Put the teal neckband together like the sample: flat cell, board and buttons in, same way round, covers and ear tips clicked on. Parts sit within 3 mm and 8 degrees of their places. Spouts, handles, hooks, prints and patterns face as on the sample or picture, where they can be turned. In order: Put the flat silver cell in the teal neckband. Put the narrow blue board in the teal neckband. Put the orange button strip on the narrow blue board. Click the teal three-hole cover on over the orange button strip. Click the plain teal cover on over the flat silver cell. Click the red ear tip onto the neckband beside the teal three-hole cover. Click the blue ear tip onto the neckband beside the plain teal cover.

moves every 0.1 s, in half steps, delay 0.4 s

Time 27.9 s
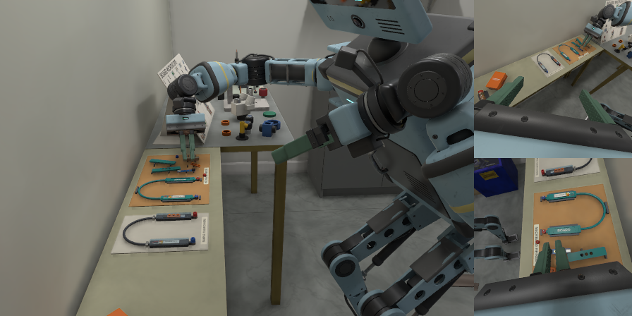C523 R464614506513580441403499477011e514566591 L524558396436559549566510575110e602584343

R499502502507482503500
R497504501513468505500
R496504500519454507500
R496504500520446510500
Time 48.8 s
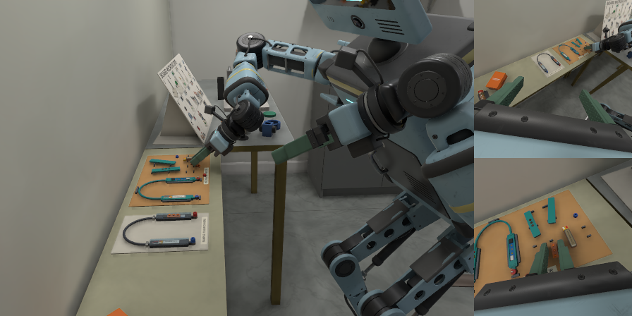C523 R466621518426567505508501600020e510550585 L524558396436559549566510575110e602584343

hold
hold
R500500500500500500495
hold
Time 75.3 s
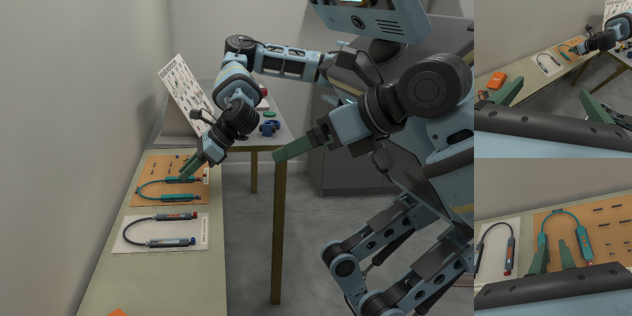C523 R464612480430571490484498599019e500547556 L524558396436559549566510574110e602585343

R518520542
R506526517501498498500
R501520503
hold
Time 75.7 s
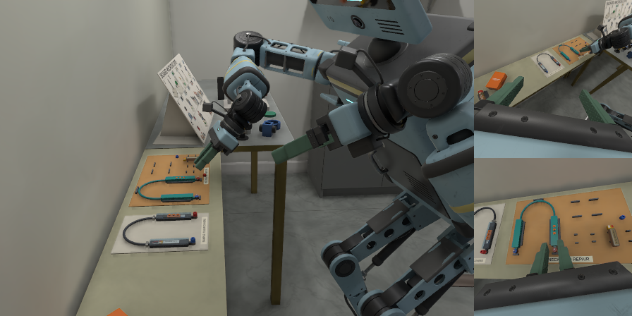C523 R472614497434574483474499597018e507546578 L524558396436559549566510574110e602585343

hold
hold
R500510500
R499520502
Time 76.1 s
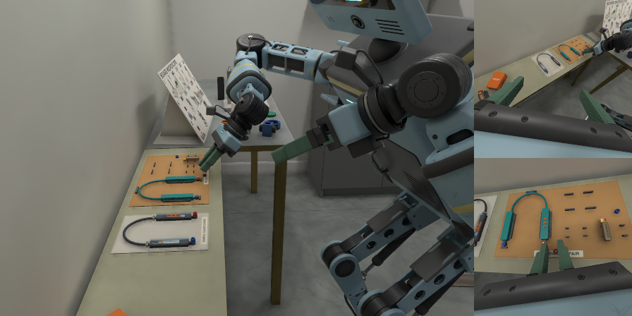C523 R474618501436574482472499596018e510549584 L524558396436559549566510575110e602585343

R499524502
R500518500
R501510498
hold
hold
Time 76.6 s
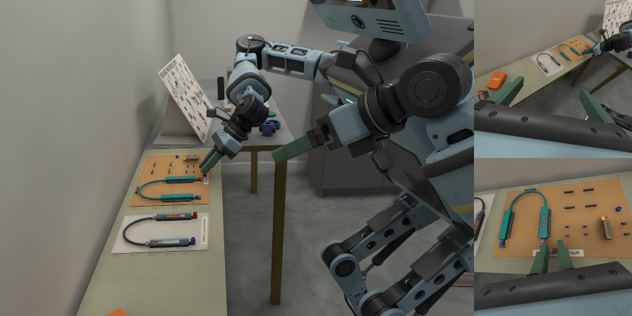C523 R474620501436574482472499596018e509550584 L524558396436559549566510575110e602585343

R500500500500500500482
hold
hold
hold
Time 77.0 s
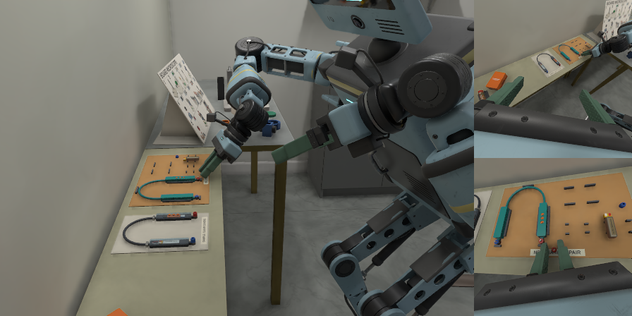C523 R474623501436574482472499596018e509552583 L524558396436559549566510575110e602585343

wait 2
R500486500
R499470497500496500500
R489462478500486500500e503470499
R481468462500476500500
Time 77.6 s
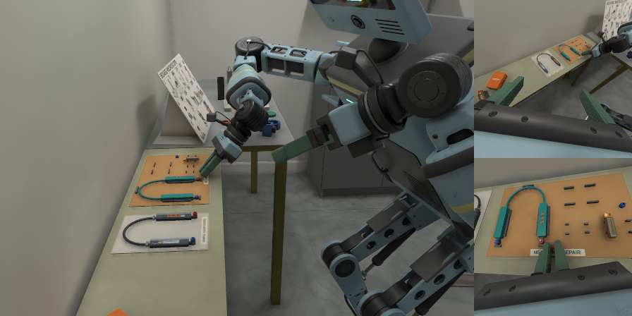C523 R474623501436574482472499596009e509552583 L524558396436559549566510575110e602585343

R479492466500478500500
R487512480500486500500
R495514491
hold
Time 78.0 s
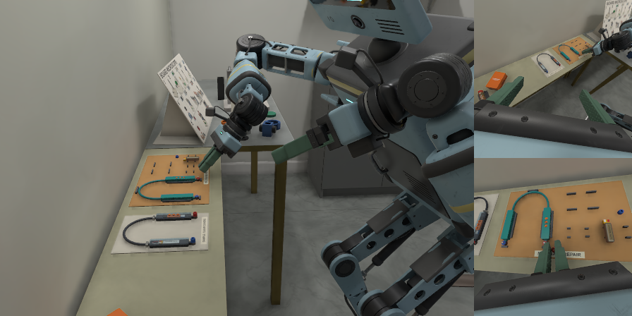C523 R473617500436574479468499595009e509548584 L524558396436559549566510574110e602585343

R500500500
hold
R499502502
R500508500
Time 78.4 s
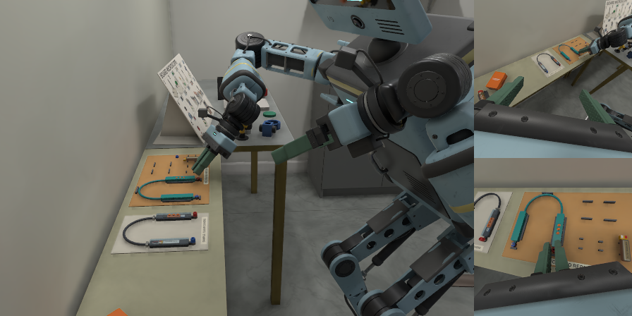C523 R470618494439574472457499590009e509548582 L524558396436559549566510574110e602585343

R500514500
R500518500
R500518500
R500518500
R502524501
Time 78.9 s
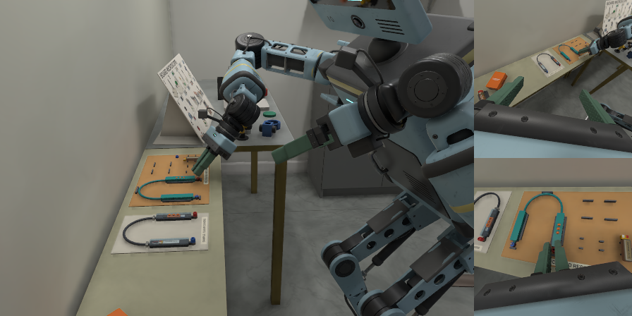C523 R470619494439574472457499590009e508548582 L524558396436559549566510574110e602585343

hold
hold
R500518500
R500512500
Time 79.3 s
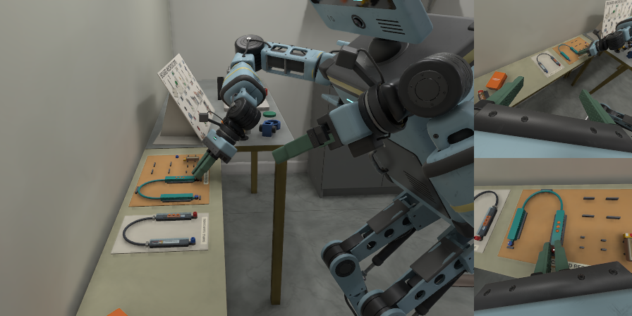C523 R470621494438573472457499590009e508550582 L524558396436559549566510574110e602584343

R502506501
R502500501
R502496501
R500494500 L500500500
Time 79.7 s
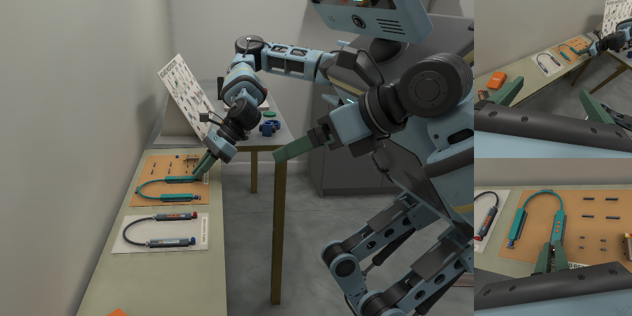C523 R470621494438573472457499591009e508551582 L524558396436559549566510575110e602585343

hold
hold
R500498500
hold
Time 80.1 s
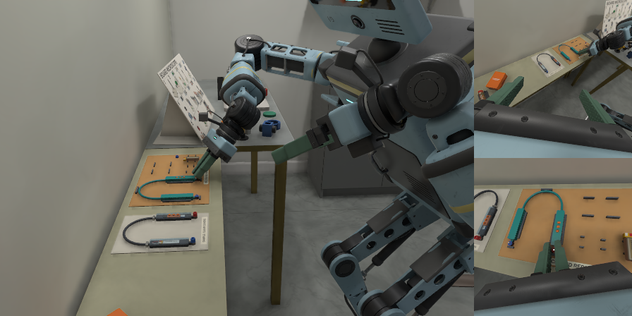C523 R470620495439574472457499590009e508550582 L524558396436559549566510575110e602585343

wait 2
R500504500
R500508500500500500510
R500506500498500499507
hold
R500500500500500500500
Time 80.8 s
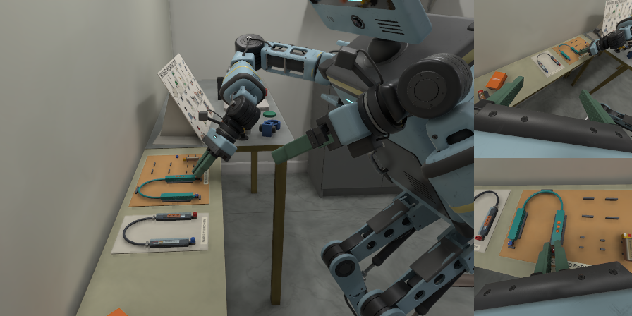C523 R470620495439574472457499590009e508549582 L524558396436559549566510575110e602585343

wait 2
R500486500
R499472504500500500503
R490460520500506500500
R480458539499512502500e520476525
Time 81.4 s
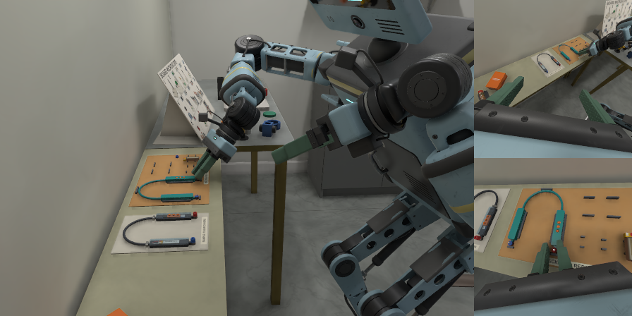C523 R470621494439574472457499590016e508550582 L524558396436559549566510575110e602585343

R470472559499518502500
R461492577499522502500
R455504585499524502500
R455506585501526503500
